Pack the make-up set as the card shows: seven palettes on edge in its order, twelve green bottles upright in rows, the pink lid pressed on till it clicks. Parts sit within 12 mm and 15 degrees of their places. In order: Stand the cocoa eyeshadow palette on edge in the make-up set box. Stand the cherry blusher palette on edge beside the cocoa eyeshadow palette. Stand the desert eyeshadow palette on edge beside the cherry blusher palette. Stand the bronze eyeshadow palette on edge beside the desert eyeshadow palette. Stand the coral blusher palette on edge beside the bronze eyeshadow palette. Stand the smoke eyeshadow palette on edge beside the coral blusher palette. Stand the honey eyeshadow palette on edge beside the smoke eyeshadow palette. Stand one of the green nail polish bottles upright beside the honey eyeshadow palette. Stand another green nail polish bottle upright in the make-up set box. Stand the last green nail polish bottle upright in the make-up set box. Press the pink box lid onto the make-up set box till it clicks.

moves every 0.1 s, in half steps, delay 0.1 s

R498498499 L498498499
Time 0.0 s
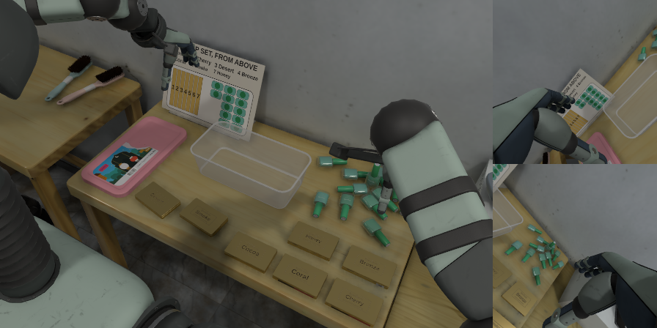C545 R557632365499600500550501586081t513490603i518589604m503590605r489590602e550586278 L465626437499600499449499414081t513510603i518411604m503411605r489410602e391566387

B500504496
B500513485
B501526470
B501539456
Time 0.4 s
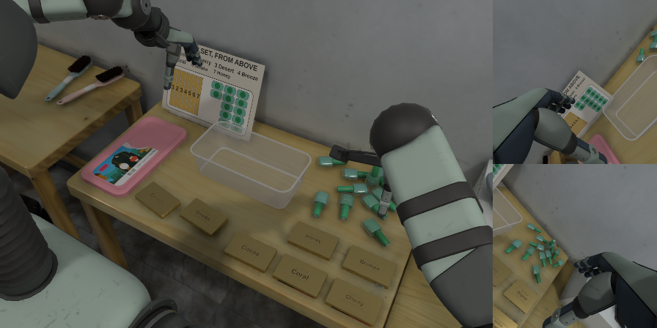C545 R557632363499600500553501585081t513490603i518589604m503590605r489590602e547586278 L467626437499600500447499415081t513510603i518411604m503411605r489410602e390566389

B502550445
L491500502 B503557436
B504561431
B504562430
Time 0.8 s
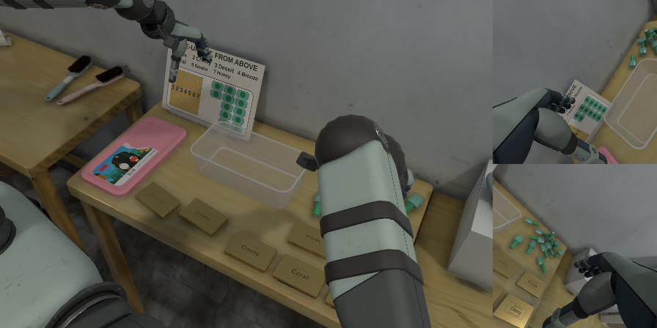C545 R546631354499600500567501574081t513490603i518589604m503590605r489590602e525585272 L471626443499600500433499426081t513510603i518411604m503411605r489410602e388566407

B504560432
B503555436
B502548445
B502538457
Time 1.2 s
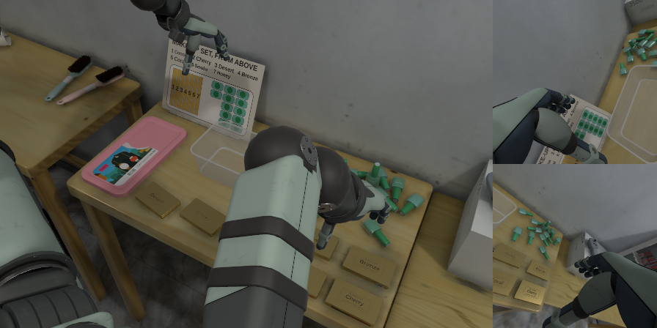C545 R534632346499600500580501559081t513490603i518589604m503590605r489590602e497586268 L478626447499600500419499441081t513510603i518411604m503411605r489410602e390566429

R499500496 B501526471
B500512486
hold
hold
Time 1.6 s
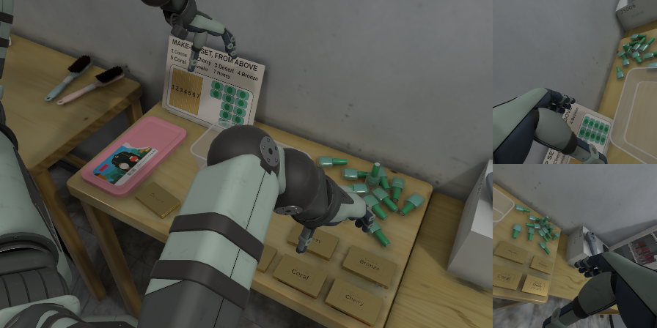C545 R529632344499600500585501553081t513490603i518589604m503590605r489590602e483586269 L481626449499600500415499447081t513510603i518411604m503411605r489410602e393566439

L499498496
hold
hold
hold
